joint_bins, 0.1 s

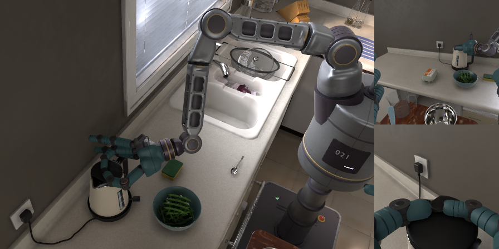R joints 66 64 27 99 -11 -69 56, 726 -795 237, 72 -67 -19, -68 -73 -1, 16, tips 0 -23 206, 37 142 224, 0 21 209, -37 143 223. L joints 29 38 0 122 76 71 -80, 607 96 479, 36 -93 -7, -93 -36 -5, 202, tips 0 120 232, 37 -117 234, 0 -117 234, -37 -117 234. Torso joints 408. Camera 1375 -236 1342, -66 -26 -70, -45 88 10

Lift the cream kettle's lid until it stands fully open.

128 132 128 124 123 122 132 1 128 128 128 128 126 129 128 128 128 128 126 129 128 128 128 128 128 128 128 255 128 128 128 128 128 128 128 128 128 128 128 128 128
